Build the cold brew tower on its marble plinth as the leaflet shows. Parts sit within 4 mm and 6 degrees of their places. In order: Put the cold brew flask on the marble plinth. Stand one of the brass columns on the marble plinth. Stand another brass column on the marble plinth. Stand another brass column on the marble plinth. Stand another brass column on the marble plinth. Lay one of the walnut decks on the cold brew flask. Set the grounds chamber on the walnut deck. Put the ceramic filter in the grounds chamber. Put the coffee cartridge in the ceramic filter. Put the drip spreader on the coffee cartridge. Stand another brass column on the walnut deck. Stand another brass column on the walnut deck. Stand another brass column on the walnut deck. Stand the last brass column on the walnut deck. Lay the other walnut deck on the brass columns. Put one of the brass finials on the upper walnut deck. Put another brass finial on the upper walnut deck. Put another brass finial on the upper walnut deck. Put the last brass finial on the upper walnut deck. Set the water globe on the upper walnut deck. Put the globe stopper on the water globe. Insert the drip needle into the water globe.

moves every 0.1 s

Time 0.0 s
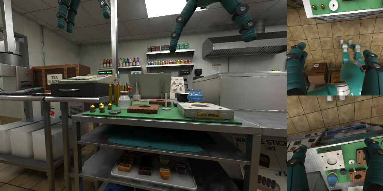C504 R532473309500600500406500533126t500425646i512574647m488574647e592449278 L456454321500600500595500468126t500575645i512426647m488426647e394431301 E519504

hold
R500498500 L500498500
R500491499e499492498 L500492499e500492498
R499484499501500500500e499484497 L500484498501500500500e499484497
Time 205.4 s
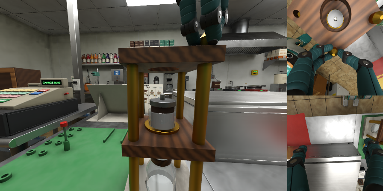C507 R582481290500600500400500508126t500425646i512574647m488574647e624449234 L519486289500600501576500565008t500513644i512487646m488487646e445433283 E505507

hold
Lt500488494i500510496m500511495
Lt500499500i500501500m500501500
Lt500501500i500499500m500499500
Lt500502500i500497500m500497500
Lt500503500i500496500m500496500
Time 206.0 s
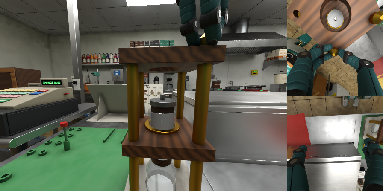C507 R582481290500600500400500508126t500425646i512574647m488574647e624449234 L519486289500600501576500565013t500515645i512485646m488486646e445433283 E505507

Lt500507500i500493500m500492500
Lt500510501i500491501m500490501
Lt500511501i500490501m500489501
Lt500509501i500491501m500491501
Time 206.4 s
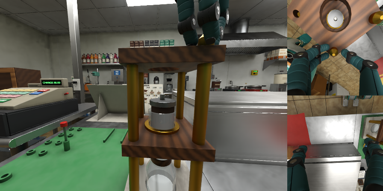C507 R582481290500600500400500508126t500425646i512574647m488574647e624449234 L519486289500600501576500565029t500524645i512478646m488477646e445433283 E505507

Lt500504500m500497500
L500498500t500499500i500494501m500501500
L500492499t500497500m500503500
L500483499t500499500m500501500
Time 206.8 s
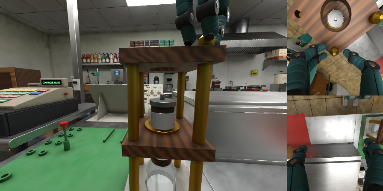C507 R582481290500600500400500508126t500425646i512574647m488574647e624449234 L519485288499600501576500565036t500527645i512472647m488474646e445432283 E505507

L499473500i500501500
L492472501i500502500m500499500
L481480504500501500500
L468492507500502500500i500502500
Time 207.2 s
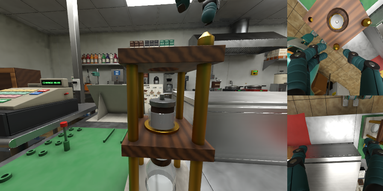C507 R582481290500600500400500508126t500425646i512574647m488574647e624449234 L515474289500600501576500564036t500527645i512473647m488474647e442428280 E505507

L457503508500503500500
L451511509500503500500
L450516509499503500500
L452518509499503501500
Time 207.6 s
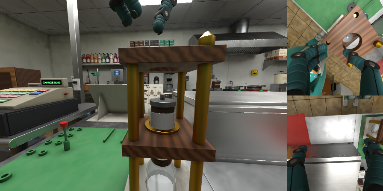C507 R582481290500600500400500508126t500425646i512574647m488574647e624449234 L495478293500600501579499561036t500527645i512474647m488474647e422432281 E505507

L453520509500503501500e455513494
L453522509500503500500e456513491
L453523509500502500500
L454524509500502501500
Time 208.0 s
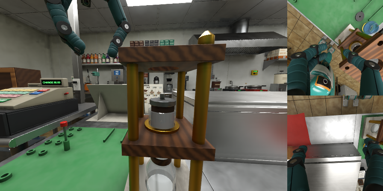C507 R582480290500600500400500508126t500425646i512574647m488574647e624449234 L474487297500600501582500558036t500527645i512474647m488474647e402439278 E505507

L455523509500503500500
L455526509500503500500
L456526508500502500500
L456526508500502501500
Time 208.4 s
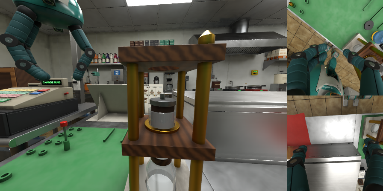C507 R582480290500600500400500508126t500425646i512574647m488574647e624449234 L454498300500600501584499555036t500527645i512474647m488474647e386447271 E505507

L456527509500503501500e472512477
L457528509500503500500e474511476
L457529508500502500500e477510476
L457531508499502500500
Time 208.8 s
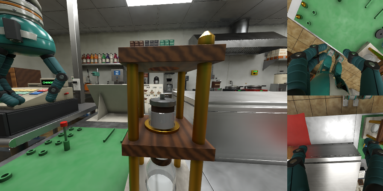C507 R582480290500600500400500508126t500425646i512574647m488574647e624449234 L435511304500600500586500551036t500527645i512474647m488474647e374452260 E505507

L457529508500502500500
L458531508500502500500
L459530508501503500500
L459532508
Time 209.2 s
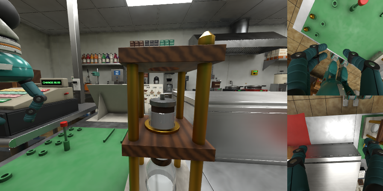C507 R582480290500600500400500508126t500425646i512574647m488574647e624449234 L416524307500600500588500548036t500527645i512474647m488474647e367457252 E505507

L460533508500502501500
L461534508500502501500
L462535507501502500500
L464535507501502500500
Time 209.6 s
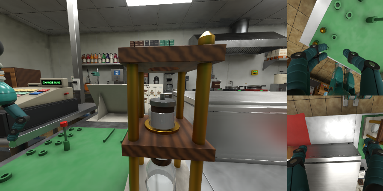C507 R582480290500600500400500508126t500425646i512574647m488574647e624449234 L398540310500600500589500545036t500527645i512474647m488474647e364461248 E505507

L469534506500502500500
L477530505
L486522503
L493513501
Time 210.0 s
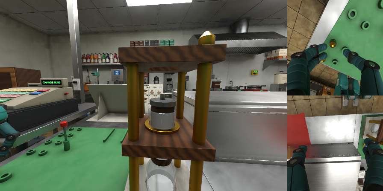C507 R582480290500600500400500508126t500425646i512574647m488574647e624449234 L388552312500600499590500543036t500527645i512474647m488474647e364465248 E505507

L498505500
L500501500
hold
L500500500500501500500
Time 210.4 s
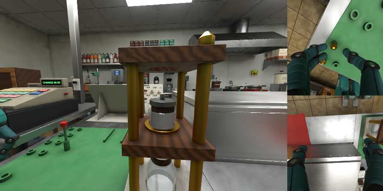C507 R582480290500600500400500508126t500425646i512574647m488574647e624449234 L387554312500600500590500543036t500527645i512474647m488474647e364466249 E505507

hold
hold
L500503500
L500508500e502499504
